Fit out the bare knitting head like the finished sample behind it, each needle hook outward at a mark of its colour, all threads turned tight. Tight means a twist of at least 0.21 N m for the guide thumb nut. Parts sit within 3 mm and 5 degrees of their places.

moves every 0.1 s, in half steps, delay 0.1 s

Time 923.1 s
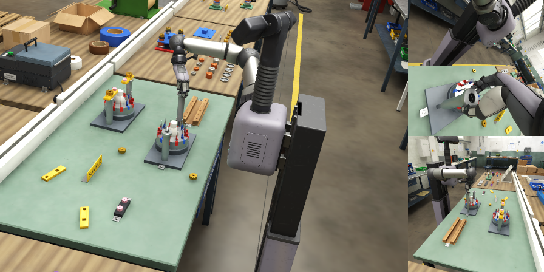C531 R502702665498600501531502405034t513514605i520561605m505561605r491536547e565661674

R500562498
R500542498500500502500
R500528498t499512498i500494499
R500514498
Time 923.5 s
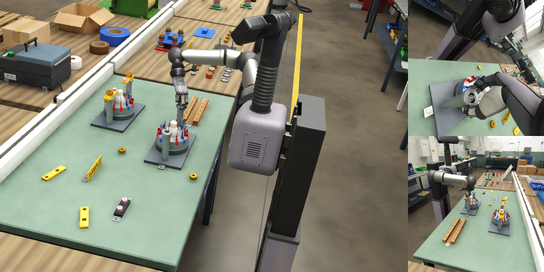C531 R502715665498600501531502405034t513514605i520561605m505561605r491536547e565664675

hold
hold
hold
hold
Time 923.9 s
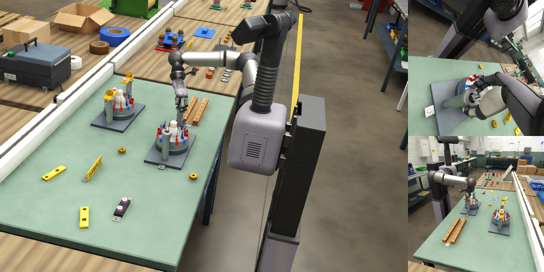C531 R502717665498600501531502405034t512514605i521560606m505561605r491536547e565664675

hold
R500496496t502512498m500493498
hold
R500496496
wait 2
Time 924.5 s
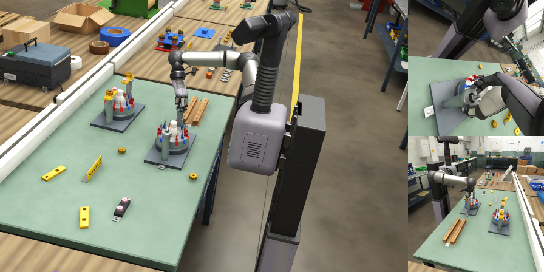C531 R502717665498600501531502405034t513514605i521560606m505561605r491536547e565664675

Rt500507499i499497499m500496499
Rt500501500i500499500m500499500
Rt500499500i500501500m500501500
Rt500498500i500503500m500503500
Rt500497500i500504500m500504500
Rt500495500i500507500m500507500r500499502
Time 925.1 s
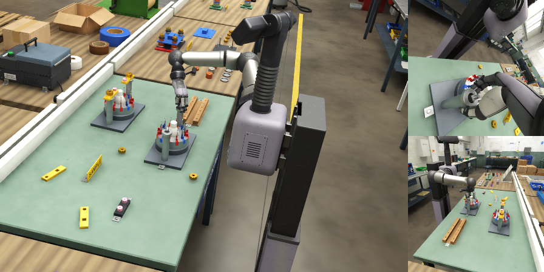C531 R502716665498600501531502405038t513512605i520563606m505563605r491536547e565664675

Rt500496500m500505500r500499504
Rt500499500r500499504
Rt500501500r500499505
Ri499500500r500499505
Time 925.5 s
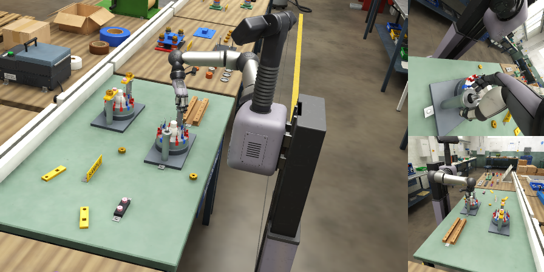C531 R502716665498600501531502405047t512508605i521569606m505568605r491535551e565664675

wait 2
Rr500500501
hold
R500494498
R500484498
